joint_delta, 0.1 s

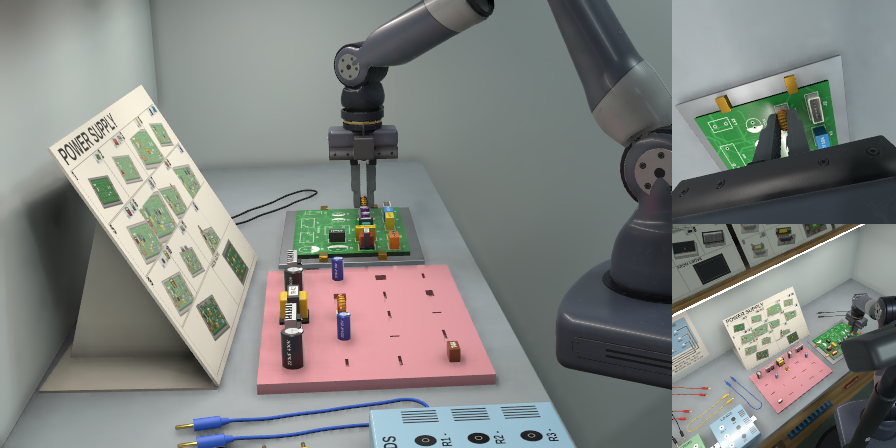R joints 2 40 79 0 61 56, 551 -17 38, 0 0 -100, -85 -53 -1, 11. Torso joints 455. Camera -204 1293 453, 50 -81 -29, -85 -52 -3

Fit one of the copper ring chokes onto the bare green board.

R500501500500500500515
